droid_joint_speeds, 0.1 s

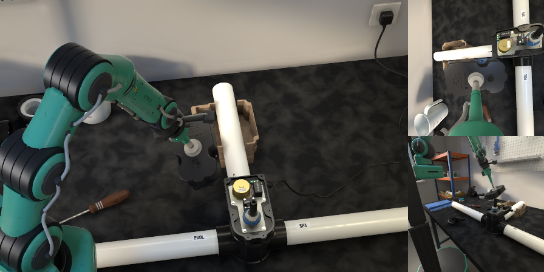R joints 42 26 18 109 -5 4 52, 414 -328 223, 29 -28 -91, -95 -5 -29, 0. Torso joints 921. Camera -563 -249 1542, 61 -7 -79, -13 -99 -1

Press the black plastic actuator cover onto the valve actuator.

[0.37, 0.00, -0.34, -0.31, 0.12, 1.12, -0.48, 1.00, -0.008]
